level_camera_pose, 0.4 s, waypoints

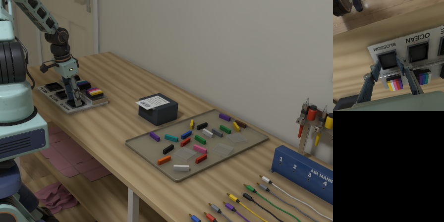R -340 732 1524, 16 98 14, -64 0 77, 52. Base. Camera 1533, 3 45 89, 100 -6 0
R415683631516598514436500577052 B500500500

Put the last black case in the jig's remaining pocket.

R415683631516598514436499577067
